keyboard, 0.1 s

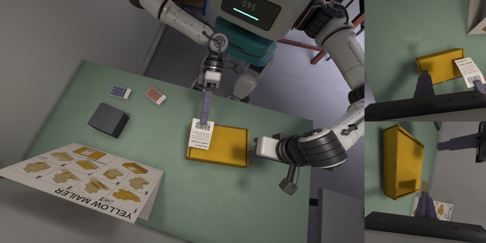R 74 579 210, -16 50 -85, -9 -86 -49, 0. L 235 586 95, -12 99 12, -97 -14 22, 0. Base. Camera 1501, 0 94 34, 100 0 0

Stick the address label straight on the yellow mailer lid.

R> d22 f2 s8 q1 L> a22 r1 w7 q1 j1
